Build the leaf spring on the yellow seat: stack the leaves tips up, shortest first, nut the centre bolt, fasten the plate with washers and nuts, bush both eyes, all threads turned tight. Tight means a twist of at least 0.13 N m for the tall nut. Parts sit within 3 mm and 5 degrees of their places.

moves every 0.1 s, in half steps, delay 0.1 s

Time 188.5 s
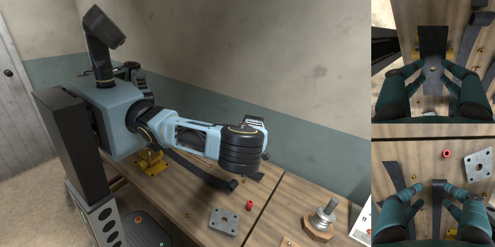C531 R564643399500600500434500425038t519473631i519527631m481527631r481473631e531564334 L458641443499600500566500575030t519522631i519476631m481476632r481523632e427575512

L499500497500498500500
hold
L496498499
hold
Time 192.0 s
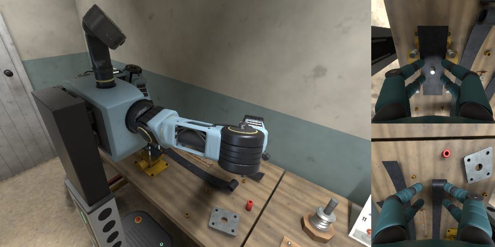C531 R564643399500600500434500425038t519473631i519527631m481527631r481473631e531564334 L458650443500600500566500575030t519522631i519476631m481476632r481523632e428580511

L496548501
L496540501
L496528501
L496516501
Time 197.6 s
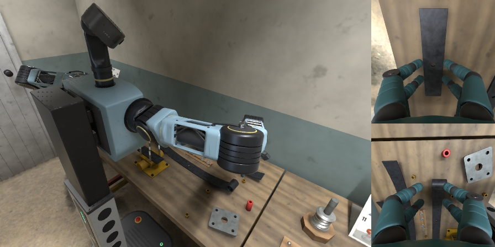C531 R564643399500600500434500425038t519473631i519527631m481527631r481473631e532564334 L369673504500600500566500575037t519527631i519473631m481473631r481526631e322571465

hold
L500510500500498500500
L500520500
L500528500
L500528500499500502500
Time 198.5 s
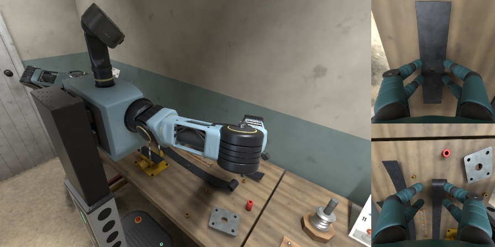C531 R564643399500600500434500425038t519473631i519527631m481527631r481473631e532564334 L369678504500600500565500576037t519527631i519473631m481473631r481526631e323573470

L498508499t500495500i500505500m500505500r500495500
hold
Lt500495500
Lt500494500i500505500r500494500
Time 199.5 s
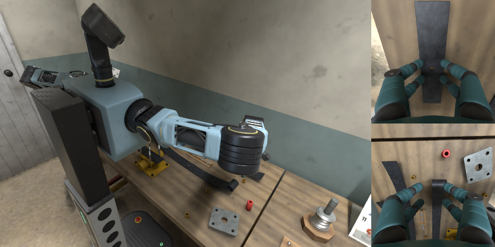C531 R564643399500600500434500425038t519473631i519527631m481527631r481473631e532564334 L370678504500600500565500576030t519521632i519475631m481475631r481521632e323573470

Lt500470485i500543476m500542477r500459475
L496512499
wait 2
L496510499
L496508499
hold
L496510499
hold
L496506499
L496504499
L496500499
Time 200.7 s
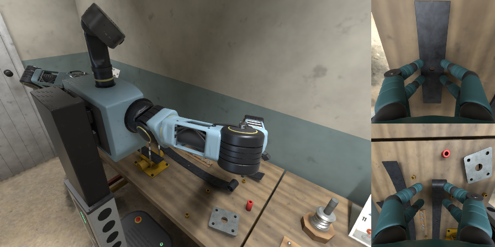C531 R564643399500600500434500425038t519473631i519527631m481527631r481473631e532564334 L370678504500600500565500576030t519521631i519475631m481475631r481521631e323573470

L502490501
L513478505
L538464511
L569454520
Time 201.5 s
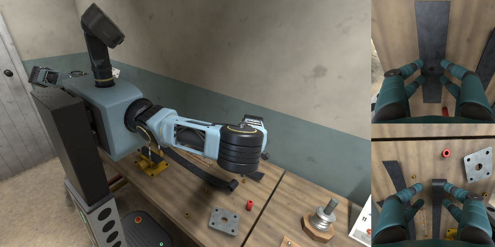C531 R564643399500600500434500425038t519473631i519527631m481527631r481473631e532563334 L386669509499600500565501576030t519521631i519475631m481475631r481521631e326575478

L635448502
L635446494501500498500
L633444483
L630442473
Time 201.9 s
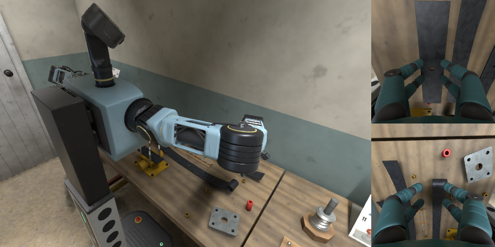C531 R564643399500600500434500425038t519473631i519527631m481527631r481473631e532563334 L405662510499600500565501576030t519521631i519475631m481475631r481521631e336578496

L626442461
L621440449e613486584
L615438436e619480573
L607438425e627476561
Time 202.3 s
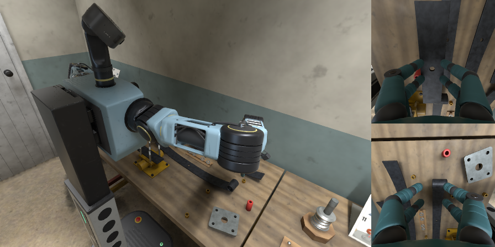C531 R564643399500600500434500425038t519473631i519527631m481527631r481473631e532563334 L428652504499600500565501576030t519521631i519475631m481475631r481521631e352578511

L598440413e626476550
L589444402e635474539
L578448392
L569452382
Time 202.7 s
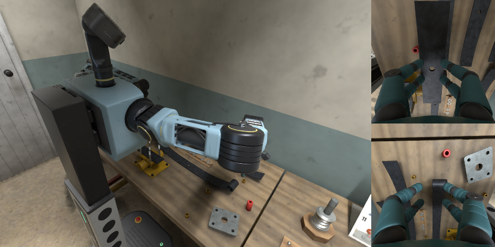C531 R564643399500600500434500425038t519473631i519527631m481527631r481473631e532563334 L444643491499600500565500576030t519521631i519475631m481475631r481521631e373575520

L559460374
L547470370
L536480373
L525490380
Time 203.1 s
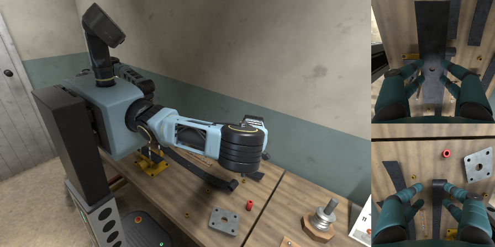C531 R564643399500600500434500425038t519473631i519527631m481527631r481473631e532563334 L454637471499600501565500576030t519521631i519475631m481475631r481521631e396572522

L517500391
L509506406e592506468
L504510421e577504468
L503512437
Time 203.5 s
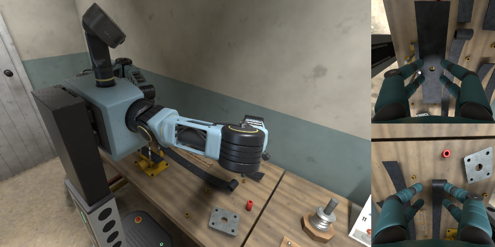C531 R564643399500600500434500425038t519473631i519527631m481527631r481473631e532563334 L457638454499600501565500576030t519521631i519475631m481475631r481521631e415572518

L500512451
L498510463
L498506474
L498504480
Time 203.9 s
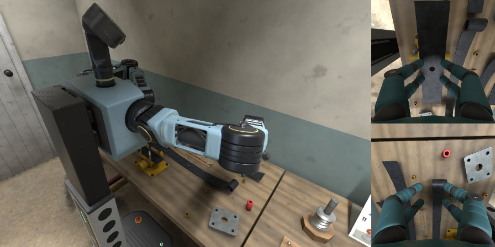C531 R564643399500600500434500425038t519473631i519527631m481527631r481473631e532563334 L458640446499600500565500576030t519521631i519475631m481475631r481521631e424573514

L498502487
L498502489
L497500490
hold
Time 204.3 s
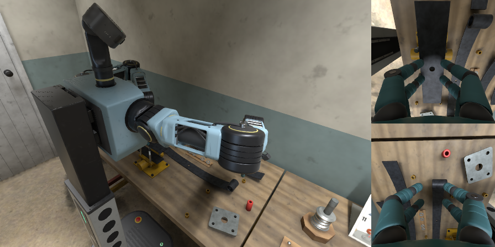C531 R564643399500600500434500425038t519473631i519527631m481527631r481473631e532563334 L458641444500600500565500576030t519521631i519475631m481475631r481521631e426574512

hold
L496498499
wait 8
L496496501
hold
hold
L496496499
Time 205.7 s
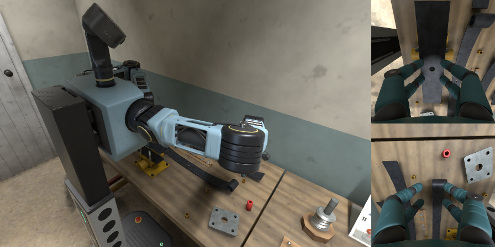C531 R564643399500600500434500425038t519473631i519527631m481527631r481473631e532563334 L458641443500600500565500576030t519521631i519475631m481475631r481521631e427574512

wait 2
L496500499
L497504497
L498508495
L499510496
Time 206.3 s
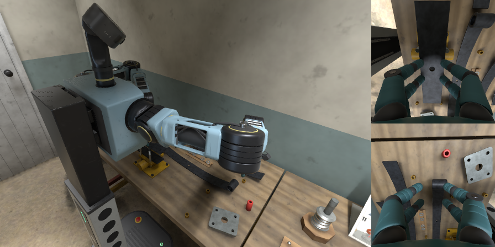C531 R564643399500600500434500425038t519473631i519527631m481527631r481473631e532563334 L458642443500600500565500576030t519521631i519475631m481475631r481521631e427574512

L499512497
L498512499
L497512501
L496512501
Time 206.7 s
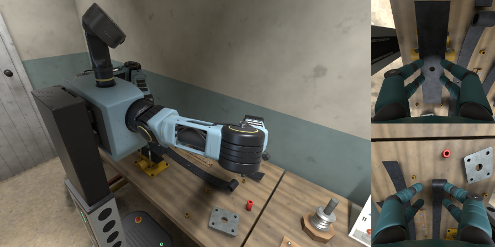C531 R564643399500600500434500425038t519473631i519527631m481527631r481473631e532563334 L458644442500600500565500576030t519521631i519475631m481475631r481521631e428575511

L496512501
L496512499
L498508499
L498504499
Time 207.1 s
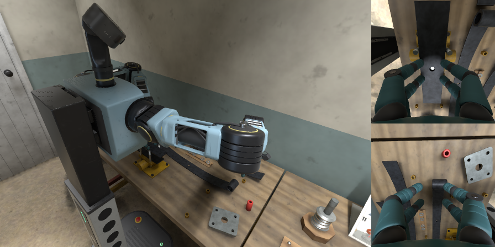C531 R564643399500600500434500425038t519473631i519527631m481527631r481473631e532563334 L458647443500600500565500576030t519521631i519475631m481475631r481521631e428577511

hold
hold
hold
L496514499
L498532499501502498500
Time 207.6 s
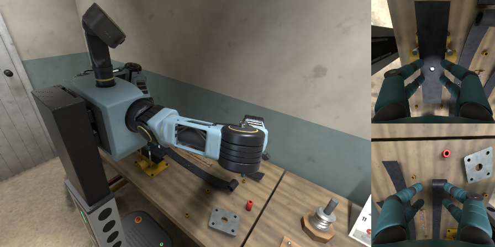C531 R564643399500600500434500425038t519473631i519527631m481527631r481473631e532563334 L458647443500600500565500576030t519521631i519475631m481475631r481521631e428577511

L498550499
L497556501
L496550501
L496538501
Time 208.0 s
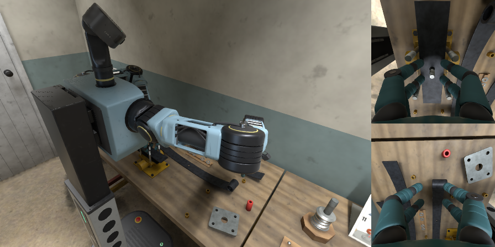C531 R564643399500600500434500425038t519473631i519527631m481527631r481473631e532563334 L458654443500600500566500575030t519521631i519475631m481475631r481521631e429581511

L496522499
hold
hold
hold
L497502501t500471486r500459476
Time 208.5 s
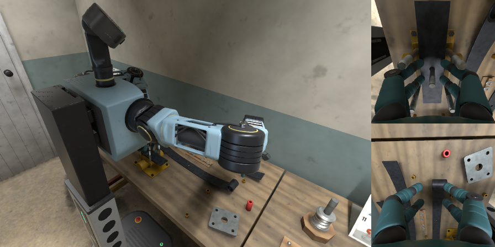C531 R564643399500600500434500425038t519473631i519527631m481527631r481473631e532563334 L458659443500600500566500575030t519521631i519475631m481475631r481521631e429583510

Lt500479491i500534485m500533485r500469484
L497500501t500495498i500513496m500513496r500490496
Lt500507500i500497500m500497500r500506500
L498498499t500509500i500495500m500495500r500509500
L498494499t500510500i500494500m500494500r500510500
L498480499t500506500i500493500r500507500
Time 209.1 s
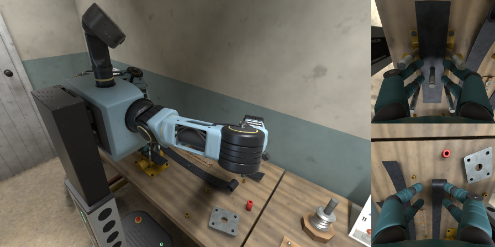C531 R564643399500600500434500425038t519473631i519527631m481527631r481473631e532563334 L458659443500600500566500575037t519528631i519474631m481473631r481526631e429583510

L498460499t500501500i500497500m500498500r500502500
L498432499i500499500
L497412503t500496500i500503500m500503500r500497500e493450508
L501408528t500493499i500511498m500511498r500489498
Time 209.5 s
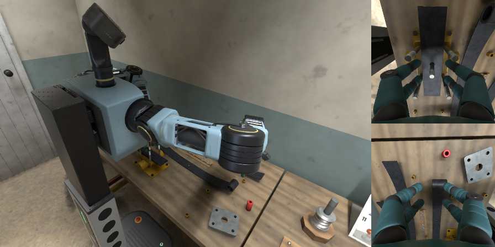C531 R564643399500600500434500425038t519473631i519527631m481527631r481473631e532563334 L458652443501600500566500575044t519530631i519469631m481470631r481530631e428581511

L507416558t500497500i500503500m500502500r500497500
L512440593t500491498i500514497m500513497r500486497
L516466618t500501501i500497501m500497501r500503501
L517488633i500497501
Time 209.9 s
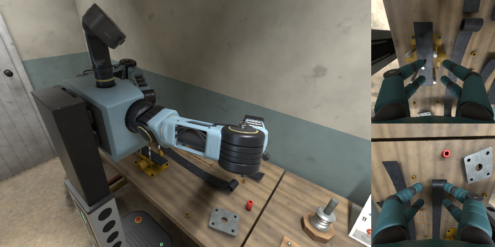C531 R564643399500600500434500425038t519473631i519527631m481527631r481473631e532563334 L459641450501600500566499575033t519525630i519476630m481476630r481524630e421573515

L517502639
L515512639
L513520640t500501500
L511526639
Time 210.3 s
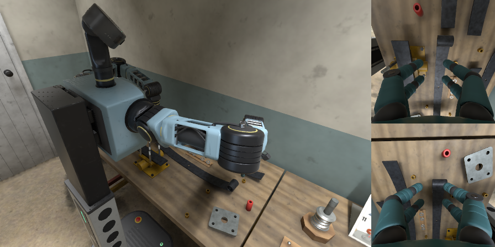C531 R564643399500600500434500425038t519473631i519527631m481527631r481473631e532563334 L463640474500600499566500575036t519526631i519474631m481474631r481527631e405572521

L511532639
L510538637e458512504
L508542636e470510502
L504546635
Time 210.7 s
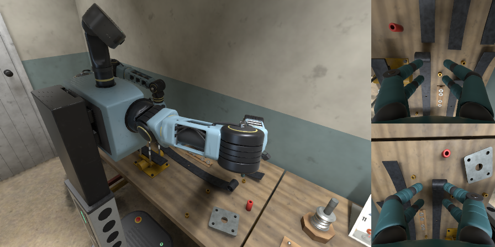C531 R564643399500600500434500425038t519473631i519527631m481527631r481473631e532563334 L465645495500600499566501575037t519527631i519473631m481473631r481527631e395574522

L505550633
L501556632
L501558630
L500560629
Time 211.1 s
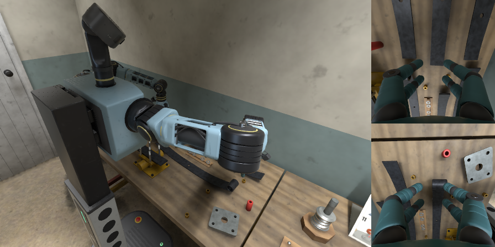C531 R564643399500600500434500425038t519473631i519527631m481527631r481473631e532563334 L466653516500600499566501575037t519527631i519473631m481473631r481527631e392577523

L500562629
L498562628
L498562628
L501556625
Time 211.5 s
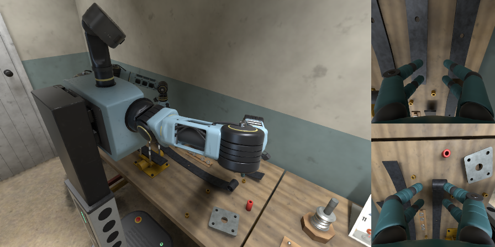C531 R564643399500600500434500425038t519473631i519527631m481527631r481473631e532563334 L466662534500600499566501575037t519527631i519473631m481473631r481527631e395582522

L501550619
L502540598
L502530575
L501516545
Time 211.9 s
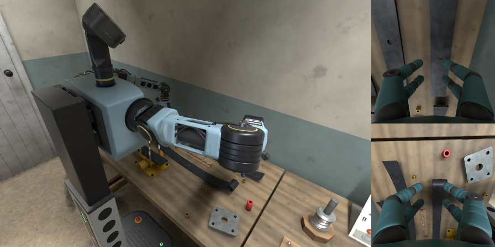C531 R564643399500600500434500425038t519473631i519527631m481527631r481473631e532563334 L467671555500600499566501575037t519527631i519473631m481473631r481527631e403588520

hold
hold
hold
hold
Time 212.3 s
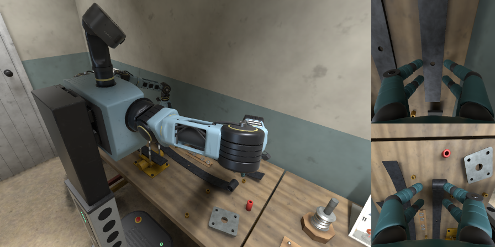C531 R564643399500600500434500425038t519473631i519527631m481527631r481473631e532563334 L467672559500600500566500575037t519527631i519473631m481473631r481527631e407590519

L498500499
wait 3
L496510501
L494520500499500502500
L494528500
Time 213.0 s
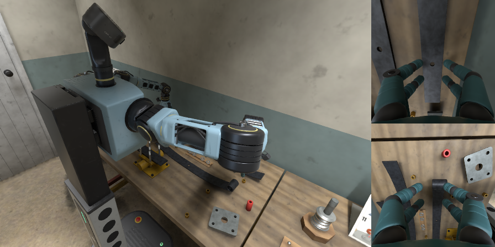C531 R564643399500600500434500425038t519473631i519527631m481527631r481473631e532563334 L467672559500600500566500575037t519527631i519473631m481473631r481527631e407590519

L496530501
L498528499
L496526499
L498516499
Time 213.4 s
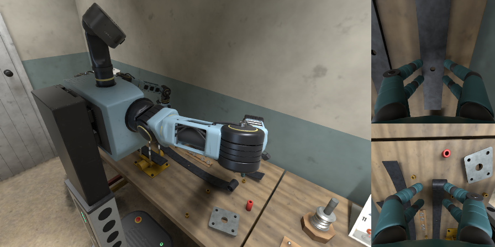C531 R564643399500600500434500425038t519473631i519527631m481527631r481473631e532563334 L466678560499600499566501575037t519527631i519473631m481473631r481527631e410593517

hold
hold
Lt500495500i500505500m500504500r500495500
hold
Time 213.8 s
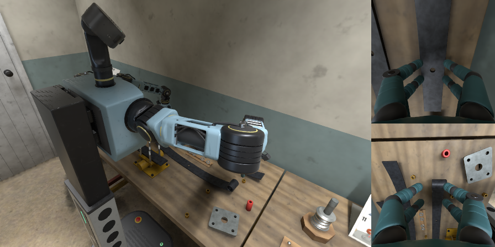C531 R564643399500600500434500425038t519473631i519527631m481527631r481473631e532563334 L466678560499600500566501575037t519527631i519473631m481473631r481527631e411594517

L496508499t500495500
Lt500494500i500505500m500504500r500495500
Li500500501m500504500r500495500
Lt500495500i500499500m500504500r500495500
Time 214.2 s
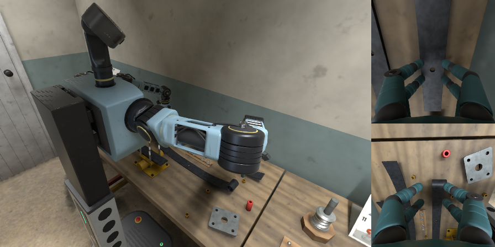C531 R564643399500600500434500425038t519473631i519527631m481527631r481473631e532563334 L467678560500600500566500575030t519522631i519476631m481476631r481524631e411594517

Lt500499500m500499500r500495500
Lt500494498i500509498m500508498r500492498
Lt500483493i500525491m500525491r500476490
Lt500474488i500539481m500539481r500463480
Lt500471485i500543476m500543476r500459475
hold
L496512499
hold
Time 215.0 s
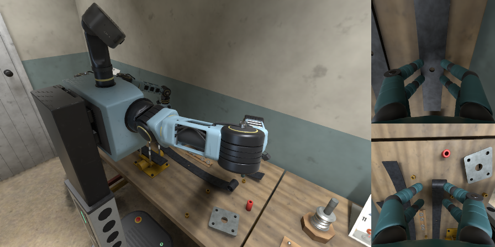C531 R564643399500600500434500425038t519473631i519527631m481527631r481473631e532563334 L467678560500600500566500575030t519521631i519475631m481475631r481521631e411594517

L494510498
hold
L494508498
hold
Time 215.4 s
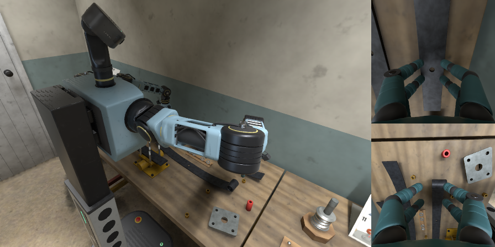C531 R564643399500600500434500425038t519473631i519527631m481527631r481473631e532563334 L467678560500600500566500575030t519521631i519475631m481475631r481521631e411594517

L494510498
L494508498
L494504498
L494502498
L494498498
